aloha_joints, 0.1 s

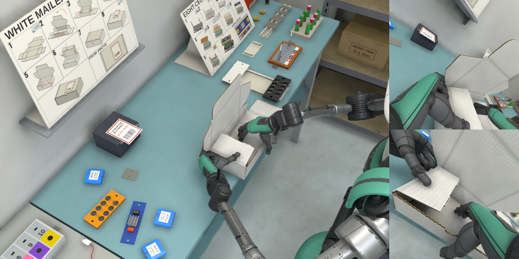R joints 43 23 -51 113 14 -95 54, 481 -35 868, -2 -1 -100, 100 0 -2, 91, tips 17 -4 124, 21 102 125, 4 103 125, -13 103 122, -28 102 104. L joints 50 56 -63 98 129 -17 19, 550 84 925, -3 -97 -25, -99 0 13, 70, tips 18 10 123, 16 -106 124, 6 -44 74, -10 -40 66, -22 -39 59. Torso joints 247. Base. Camera 143 902 2062, 35 -56 -75, -85 -52 -1
[0.876, 0.984, -1.092, 1.705, 2.256, -0.296, 0.325, 0.73, 0.018, 0.010, 0.123, 0.016, -0.106, 0.124, 0.006, -0.044, 0.074, -0.010, -0.040, 0.066, -0.022, -0.039, 0.059, 0.747, 0.399, -0.894, 1.976, 0.246, -1.661, 0.950, 0.95, 0.017, -0.004, 0.124, 0.021, 0.102, 0.125, 0.004, 0.103, 0.125, -0.013, 0.103, 0.122, -0.028, 0.102, 0.104, 0.247, 0.000, 0.000, 0.000]

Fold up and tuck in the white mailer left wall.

[0.887, 0.977, -1.116, 1.704, 2.240, -0.274, 0.347, 0.69, 0.013, 0.007, 0.123, 0.015, -0.107, 0.123, 0.006, -0.044, 0.074, -0.010, -0.041, 0.066, -0.021, -0.039, 0.059, 0.745, 0.394, -0.889, 1.947, 0.274, -1.661, 0.940, 0.93, 0.017, -0.004, 0.124, 0.021, 0.102, 0.125, 0.005, 0.099, 0.127, -0.013, 0.103, 0.121, -0.028, 0.102, 0.104, 0.246, 0.000, 0.000, 0.000]
